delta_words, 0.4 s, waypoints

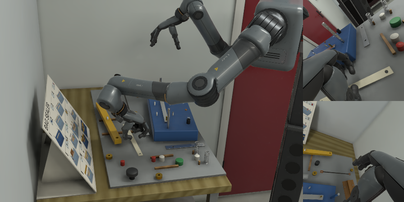R 78 513 1623, 0 100 0, -94 0 35, 96, tips 17 -13 122, 29 106 123, 6 107 125, -18 107 121. L -40 800 1307, -2 100 5, -88 1 -48, 13, tips 17 -26 108, 26 -66 108, 6 -44 75, -13 -40 66. Base. Camera 840, 1 44 90, 100 -3 0

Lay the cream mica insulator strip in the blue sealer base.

R right 0 L left 1 down 27 away 1 tipaway 0 close 1t500500500i500500500m500500500r500500500 B500500500
